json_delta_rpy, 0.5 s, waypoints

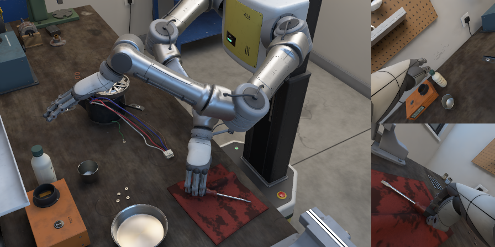R 549 414 904, 20 17 -96, 62 74 26, 17, tips 15 31 134, 25 64 136, 7 64 136, -12 64 131. L 769 170 1104, 9 -2 -100, -97 24 -9, 39, tips 30 -105 101, 29 -155 105, 5 -166 110, -19 -157 105. Camera 959 1057 1810, -37 -66 -65, -87 49 0

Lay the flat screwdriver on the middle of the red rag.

{"right": {"position": {"x": 0.1, "y": 0.0, "z": -0.2}, "grip": 0.42, "thumb": {"thumb_x": -1.4, "thumb_y": -11.5, "thumb_z": -0.5}, "index": {"index_x": 0.1, "index_y": 15.7, "index_z": -1.1}, "middle": {"middle_x": -0.3, "middle_y": 15.4, "middle_z": -0.4}, "ring": {"ring_x": -0.1, "ring_y": 15.3, "ring_z": -0.1}}, "left": {"position": {"x": 0.1, "y": 0.1, "z": 0.0}, "thumb": {"thumb_x": 0.2, "thumb_y": -0.1, "thumb_z": 0.3}, "index": {"index_x": 0.7, "index_y": 0.5, "index_z": 0.6}, "middle": {"middle_x": 0.0, "middle_y": -0.4, "middle_z": -0.4}, "ring": {"ring_x": 0.1, "ring_y": 0.0, "ring_z": 0.0}}}
